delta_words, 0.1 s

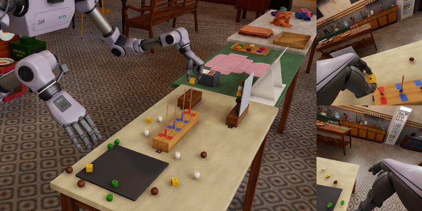R -188 524 906, 20 93 31, 75 6 -66, 96, tips 15 -12 123, 26 105 124, 5 106 125, -16 106 122, -40 102 103. L 205 621 1623, -9 97 -22, -97 -4 22, 10, tips 14 -29 124, 22 -63 125, 5 -45 63, -12 -42 56, -28 -40 51. Base. Camera 857, 2 43 90, 100 -6 0

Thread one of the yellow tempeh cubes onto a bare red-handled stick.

R right 0 L down 23 close 10t501493498i499507498m500500500r500500500l500500500
